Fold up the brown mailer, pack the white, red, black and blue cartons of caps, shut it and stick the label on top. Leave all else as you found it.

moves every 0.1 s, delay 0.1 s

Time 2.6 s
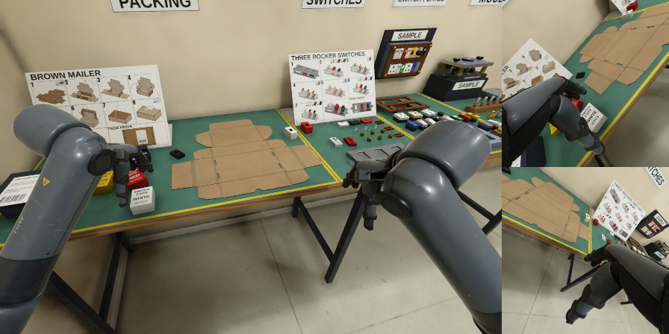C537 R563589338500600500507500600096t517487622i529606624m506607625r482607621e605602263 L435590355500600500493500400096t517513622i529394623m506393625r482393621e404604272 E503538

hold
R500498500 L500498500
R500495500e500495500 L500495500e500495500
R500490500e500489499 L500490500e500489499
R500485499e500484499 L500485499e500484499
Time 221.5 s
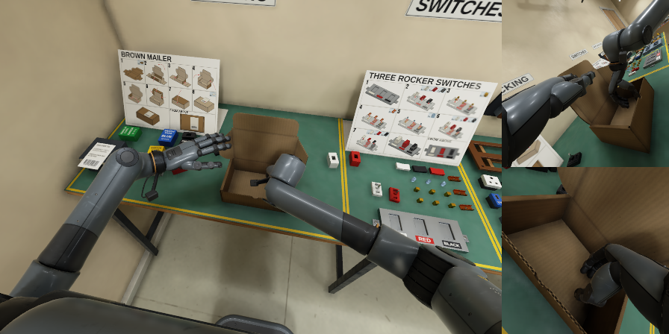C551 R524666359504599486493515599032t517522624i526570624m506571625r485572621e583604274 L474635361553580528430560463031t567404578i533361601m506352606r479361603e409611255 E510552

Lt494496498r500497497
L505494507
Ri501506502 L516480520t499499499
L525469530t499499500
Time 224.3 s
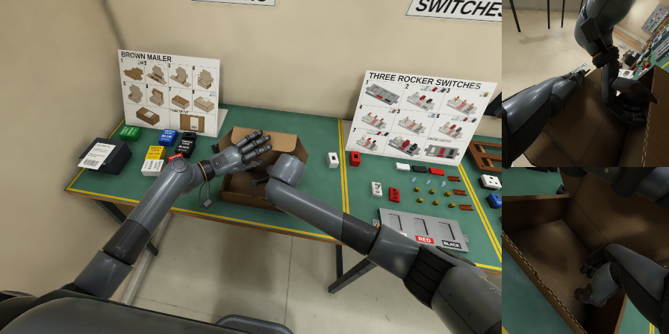C551 R524666359504599486493514599032t517522624i526571625m506571625r485572621e583604274 L504641369559563551435574483029t558397574i533357596m506347601r478357597e425618263 E510552

L492466480486499504500r500499500
L485464478485499503500i500503503r500499499
L477469480487500502500i500502501
L468480483490500502500i500499499r500499498
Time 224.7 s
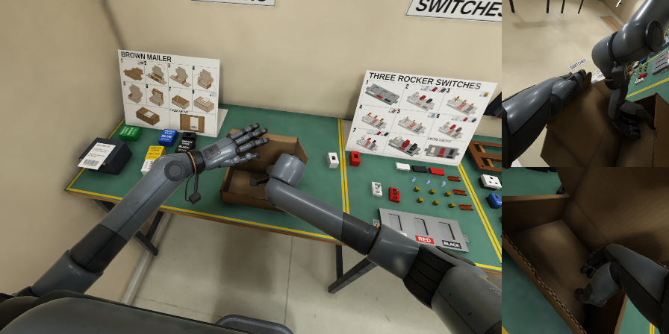C551 R524666359504599486493515599032t517522624i526571625m506571625r485572621e583604274 L499628359555575538431566469027t558397574i533360599m506347601r478356598e411612261 E510552

L459492484493500501500i500497497r500498497
L452501485495500500500e479485474
L449504486496500500500e484487473
Ri501507502 L459504489496501501500
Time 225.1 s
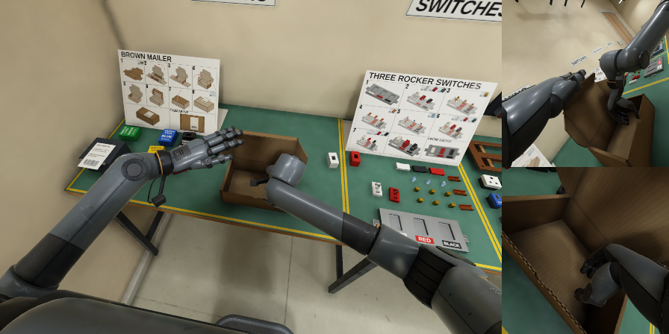C551 R524666359504599486493515599032t517522624i526571625m506571625r485572621e583603274 L480624351554579531430562463028t558397574i533358597m506347601r478358600e401605251 E510552

L479503496
L495502502499500500500r500497497
hold
Lr500497496
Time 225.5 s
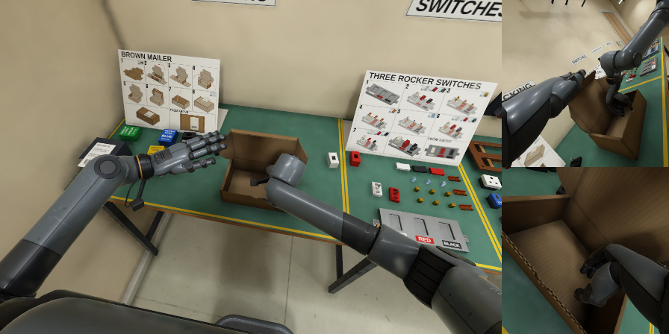C551 R524666359504599486493514599032t517522624i526570625m506571625r485572621e583604274 L472625349553580528430560462028t558397574i533358597m506347601r478357599e398602246 E510552

Ri501508501 L500501502r500498497
Lr500500499
L500502503r500501501
hold
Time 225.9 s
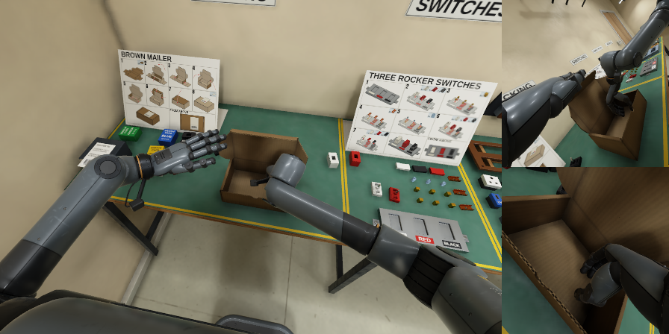C551 R524666359504599486493515599032t517522624i526571625m506571625r485572621e583604274 L472625349553580528430560462028t558397574i533358597m506347601r478355596e398602246 E510552

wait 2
Lt502501501i500501501
Lt517516510i499508509m500505505r501506506
Ri501508501 Lt521544528i498519518m500515514r504538522
Lt502573543i497528522m500532520r508584510
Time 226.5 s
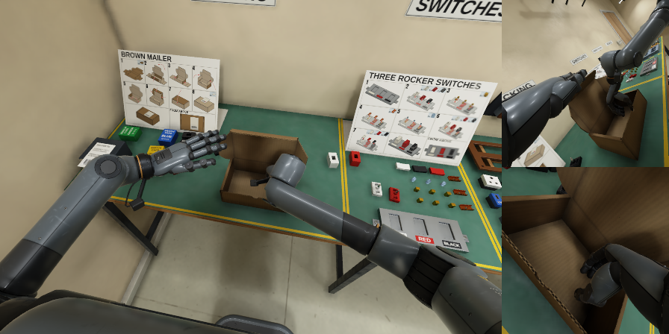C551 R524666359504599486493515599032t517522624i526571625m506571625r485572621e583604274 L472625349553580528430560462030t563400576i533360599m506348603r478357599e398602246 E510552

Lt461589540i497527517m500534516r508593468
Ri501508502 Lt445573522m500529508r504560449
Lt457544505i499509504m500515503r501519461
Lt475521497
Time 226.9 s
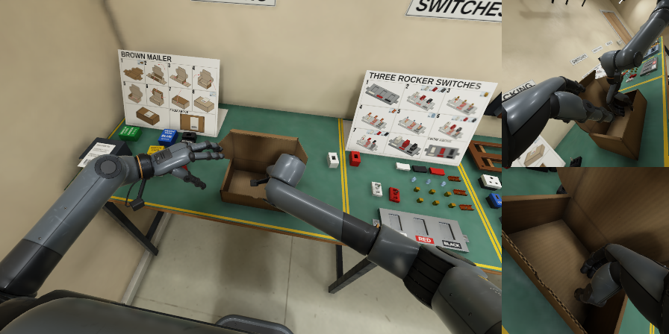C551 R524666359504599486493515599032t517522624i526571624m506571625r485572621e583604274 L472625349553580528430560462087t543492625i529390622m506386623r487458582e398602246 E510552

Lt488509498r500500496
Lm500501500r500500498
hold
R502508498 L495502505499501501500t499495501i499508501m500504500
